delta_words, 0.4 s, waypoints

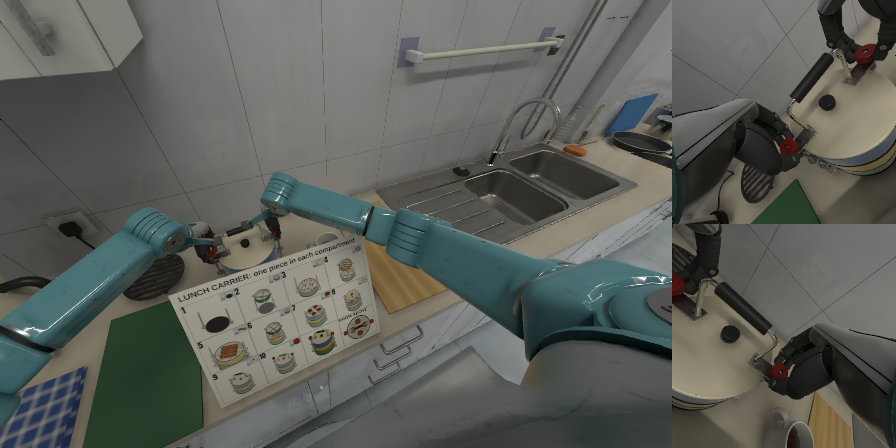R -176 498 477, 0 100 -1, -48 1 88, 20, tips 15 30 124, 24 64 125, 7 65 125. L -332 499 388, -1 100 -1, 29 0 -96, 20, tips 16 -30 124, 24 -65 125, 6 -65 125. Base. Head -26 45. Camera 684, 0 70 71, 100 0 0

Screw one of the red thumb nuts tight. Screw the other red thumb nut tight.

R left 1 up 1 tipaway 1 cw 41 close 15t501503499i500499500m500499500 L up 1 away 1 cw 32 tipright 1 close 14t500497500i500501500m500502500 B500500500 E500500
